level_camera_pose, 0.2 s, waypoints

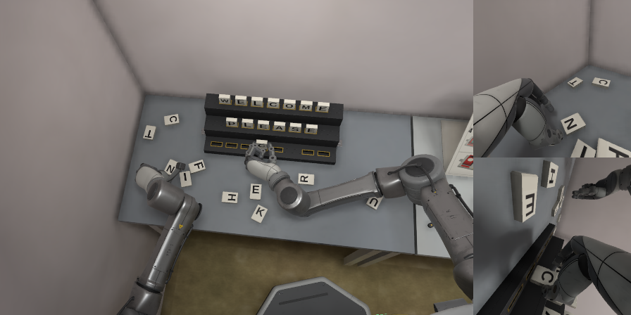R 11 1168 474, 12 36 93, -99 0 12, 18, tips 15 27 134, 16 73 135, 7 49 67, -11 46 60. L -305 1179 393, 16 93 32, 90 0 -44, 24, tips 14 -23 134, 16 -79 136, 7 -47 80, -11 -43 71. Base. Camera 2088, -5 94 35, 100 6 0
R503792368512536593401500512018t500500500i500500500m500500500r500500500 L424795348516593532590500456024t500500500i500500500m500500500r500500500 B500500500

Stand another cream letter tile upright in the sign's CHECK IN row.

R503793369511536592401499512003t500508499i501492498r500499501 L426799352515593532591500458025t499501500r500499499
